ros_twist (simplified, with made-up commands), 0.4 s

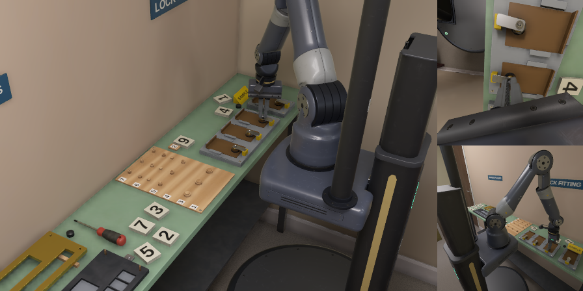R 326 -253 43, 0 1 -100, 91 41 0, 6. Base. Camera -260 1253 1008, 37 -74 -57, -89 -46 2

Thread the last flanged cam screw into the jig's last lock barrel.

twist: {linear: {x: 0.000, y: 0.000, z: 0.000}, angular: {x: -0.02, y: 0.02, z: -1.97}}
gripper: {position: 0.000}
cmd_vel: {linear: {x: 0.000, y: 0.000}, angular: {z: 0.000}}
